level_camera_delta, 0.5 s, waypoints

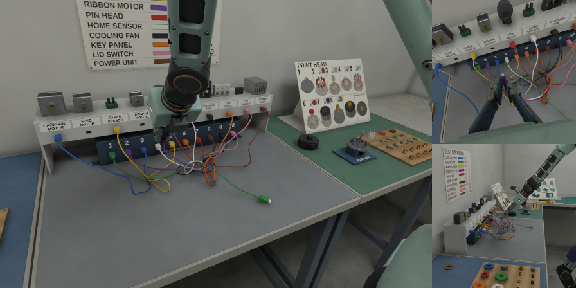R -119 304 583, -30 75 59, 90 0 45, 11. Base. Camera 1263, 3 49 87, 100 -6 0

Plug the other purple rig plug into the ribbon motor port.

R497501503499499497489 B500500500
